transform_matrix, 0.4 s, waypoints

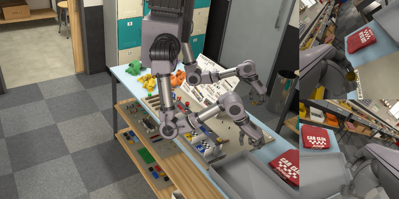R 481 -330 324, 0 0 -100, 100 0 0, 43, tips 15 18 124, 23 76 125, 5 76 125, -11 40 65, -27 38 59. L 543 182 225, 0 0 -100, -86 50 0, 21, tips 15 -28 124, 22 -64 125, 5 -65 125, -12 -43 56, -28 -40 51. Base. Camera 273 -1377 1203, -20 80 -57, 96 27 4
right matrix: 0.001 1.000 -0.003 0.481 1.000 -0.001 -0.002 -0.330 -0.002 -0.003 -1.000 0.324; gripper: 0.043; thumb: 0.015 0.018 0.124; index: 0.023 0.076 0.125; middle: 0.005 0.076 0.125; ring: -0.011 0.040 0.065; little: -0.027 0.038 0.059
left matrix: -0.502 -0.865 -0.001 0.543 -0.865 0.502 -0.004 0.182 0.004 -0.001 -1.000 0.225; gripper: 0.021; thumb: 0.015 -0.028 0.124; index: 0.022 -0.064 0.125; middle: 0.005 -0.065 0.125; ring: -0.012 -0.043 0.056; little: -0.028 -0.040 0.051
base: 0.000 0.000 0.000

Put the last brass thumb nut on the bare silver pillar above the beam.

right matrix: 0.001 1.000 -0.003 0.481 1.000 -0.001 -0.002 -0.331 -0.002 -0.003 -1.000 0.324; gripper: 0.042; ring: -0.012 0.040 0.065
left matrix: -0.502 -0.865 -0.001 0.543 -0.865 0.502 -0.004 0.183 0.004 -0.001 -1.000 0.225; gripper: 0.006; thumb: 0.017 -0.042 0.120; index: 0.021 -0.057 0.123; middle: 0.005 -0.059 0.123; ring: -0.012 -0.042 0.056; little: -0.027 -0.040 0.051
base: -0.021 -0.010 -0.017
